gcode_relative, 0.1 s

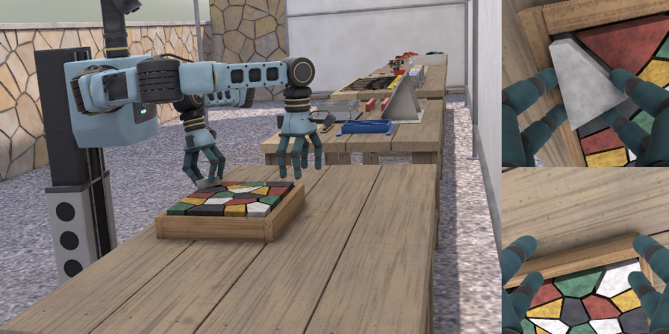R 564 -261 152, 0 0 -100, -41 -91 0, 79, tips 19 -48 131, 19 48 131, -19 48 131, -19 -48 131. L 287 -49 87, 19 -14 -97, 93 -29 22, 40, tips 19 28 131, 19 -29 131, -19 -23 131, -19 22 131. Base. Camera 694 -1665 464, -17 96 -21, 98 16 -7

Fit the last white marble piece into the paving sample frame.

T1 G91 G1 X0.0 Y0.0 Z0.0 A0.0 B0.0 C0.0 S79.9
T2 G91 G1 X0.0 Y0.0 Z0.0 A0.0 B0.0 C0.0 S25.3
T2 M100 (index) 0.0 -0.9 -0.2
